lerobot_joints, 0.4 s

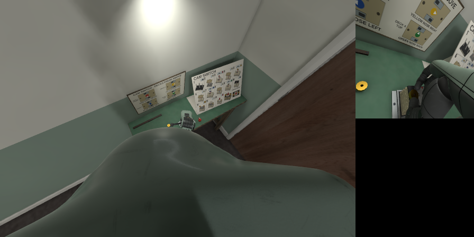R joints 25 -8 102 5 -56 -9, 500 -156 71, 2 -1 -100, 95 -31 3, 11, tips 22 36 128, 24 77 131, 8 54 84, -13 50 74. Torso joints 805. Camera 91 -14 965, 44 -10 -89, -22 -98 0
{"j1.pos": 25.0, "j2.pos": -8.2, "j3.pos": 102.3, "j4.pos": 5.4, "j5.pos": -55.9, "j6.pos": -8.6, "grip.pos": 9, "thumb_x.pos": 22.2, "thumb_y.pos": 35.6, "thumb_z.pos": 128.4, "index_x.pos": 24.3, "index_y.pos": 77.3, "index_z.pos": 130.8, "middle_x.pos": 8.2, "middle_y.pos": 53.9, "middle_z.pos": 84.2, "ring_x.pos": -13.4, "ring_y.pos": 50.2, "ring_z.pos": 74.2, "t1.pos": 804.9}

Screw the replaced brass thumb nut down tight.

{"j1.pos": 24.9, "j2.pos": -8.2, "j3.pos": 102.2, "j4.pos": 5.4, "j5.pos": -55.8, "j6.pos": -8.5, "grip.pos": 5, "thumb_x.pos": 6.6, "thumb_y.pos": 39.0, "thumb_z.pos": 128.3, "index_x.pos": 38.9, "index_y.pos": 72.9, "index_z.pos": 130.8, "middle_x.pos": 8.2, "middle_y.pos": 53.9, "middle_z.pos": 84.3, "ring_x.pos": -13.4, "ring_y.pos": 50.2, "ring_z.pos": 73.6, "t1.pos": 804.9}
